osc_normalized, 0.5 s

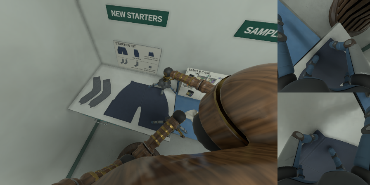R 589 -504 826, 0 0 -100, -78 63 0, 59, tips 0 -39 179, 146 0 158, 0 39 179, -146 0 158. L 219 -360 827, 0 0 -100, -77 63 0, 60, tips 0 40 179, 146 0 157, 0 -39 179, -146 0 157. Base. Head -22 56. Camera 100 -33 1738, 52 -21 -83, -38 -93 0

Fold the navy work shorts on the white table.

[-0.003, 0.001, -0.021, 0.000, 0.000, 0.000, 0.39, 0.000, 0.000, 0.000, 0.000, 0.000, 0.000, 0.000, 0.000, 0.000, 0.000, 0.000, 0.000, 0.004, 0.004, -0.010, 0.000, 0.000, 0.000, 0.39, 0.000, 0.000, 0.000, 0.000, 0.000, 0.000, 0.000, 0.000, 0.000, 0.000, 0.000, 0.000, 0.000, 0.000, 0.000, 0.000, 0.000]
